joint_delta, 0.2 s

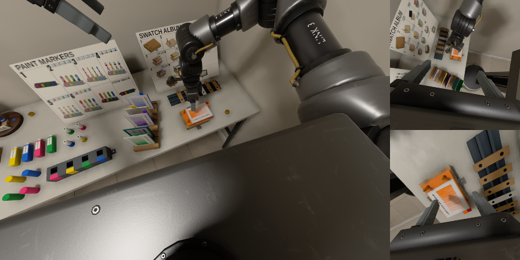R joints 101 14 -121 102 -61 5 -84, 501 -129 900, 0 -1 -100, 98 -18 0, 80. L joints 125 32 -86 104 -65 36 98, 481 73 1282, 6 -55 -83, -100 -10 0, 110. Torso joints 756. Base. Head -18 65. Camera 107 -19 1429, 41 -13 -90, -30 -95 0

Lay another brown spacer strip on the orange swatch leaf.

R490472521404471539614460 L501501501502500500501500 B500500500
